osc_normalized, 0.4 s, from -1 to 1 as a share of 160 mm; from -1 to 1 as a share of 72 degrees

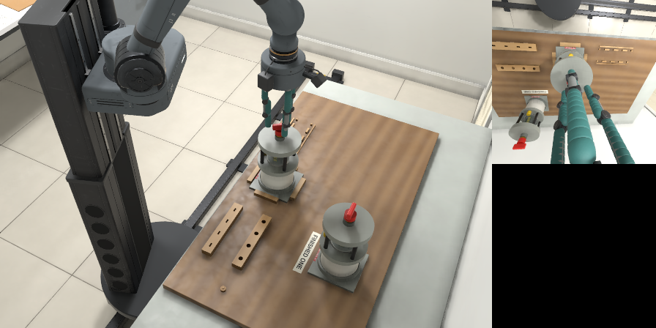R 440 -59 234, 1 -1 -100, -43 90 -1, 46. Base. Camera 482 -1013 1070, -9 69 -72, 99 13 0

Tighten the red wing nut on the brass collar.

[0.006, -0.022, -0.003, -0.002, 0.005, 0.638, 0.29, 0.000, 0.000, 0.000]
